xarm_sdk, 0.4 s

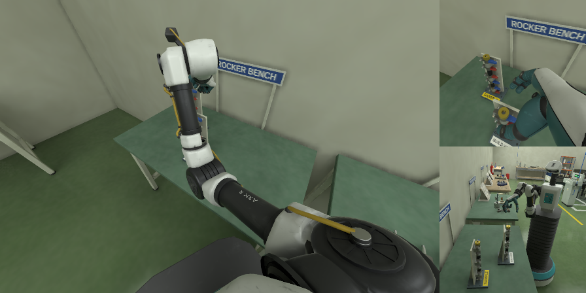R 615 -186 445, 46 34 -82, 60 -80 0, 70, tips 15 5 124, 23 89 125, 6 89 125, -10 40 66, -22 39 60. Base. Head -26 44. Camera 86 -39 703, 62 -32 -72, -44 -90 2
arm.set_servo_cartesian([615.3, -186.1, 445.4, 180.0, -34.9, 36.8])
arm.set_gripper_position(618)
arm.move_thumb(14.8, 4.5, 124.2)
arm.move_index(23.5, 89.3, 125.1)
arm.move_middle(6.1, 89.3, 125.3)
arm.move_ring(-9.9, 39.8, 65.6)
arm.move_little(-21.6, 39.2, 59.8)
base.move(0.0, 0.0, 0.0)
head.move(-26.3, 43.7)

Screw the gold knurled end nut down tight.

finish()
